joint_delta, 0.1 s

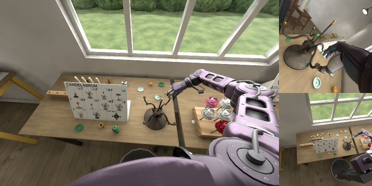R joints 60 60 -88 62 144 -71 -115, 444 -301 200, 4 25 -97, -4 97 25, 37, tips 13 14 105, 20 64 106, 5 63 105, -8 34 55, -18 33 50. Torso joints 852. Base. Camera 122 -17 762, 56 -11 -82, -19 -98 0

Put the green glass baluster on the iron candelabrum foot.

R517517501532490500529521t500488500i500512500m500513500r500501500l500501499 B500500500
